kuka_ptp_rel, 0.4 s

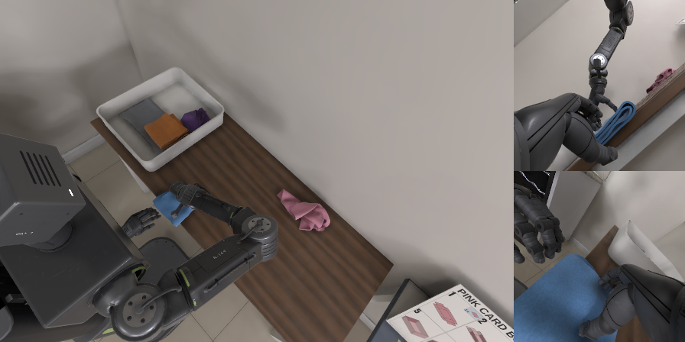R joints 78 15 -120 108 49 -29 27, 326 86 825, 0 -1 -100, 2 100 -1, 65, tips 13 2 105, 17 80 105, 3 79 105, -11 75 102, -24 76 91. L joints -21 36 -76 106 -112 -81 114, 203 80 816, 83 -8 -55, -54 5 -84, 51, tips 13 -8 105, 18 -71 105, 3 -71 105, -11 -71 102, -23 -74 92. Torso joints 761. Base. Camera 188 -304 1828, 40 24 -89, 70 -70 13

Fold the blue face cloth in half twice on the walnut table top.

R: PTP_REL {A1 0.29, A2 0.06, A3 0.08, A4 0.30, A5 0.21, A6 -0.13, A7 0.05}
R: GRIP(63.0)
R: SET_index({index_x -0.1, index_y -1.5, index_z -0.1})
R: SET_middle({middle_x 0.0, middle_y -0.9, middle_z -0.2})
R: SET_ring({ring_x 0.0, ring_y -1.6, ring_z -0.7})
R: SET_little({little_x 0.0, little_y -2.0, little_z -0.2})
L: PTP_REL {A1 -1.59, A2 -1.29, A3 5.91, A4 0.57, A5 -0.30, A6 5.39, A7 0.63}
L: GRIP(51.3)
L: SET_little({little_x -1.1, little_y -1.0, little_z -1.1})
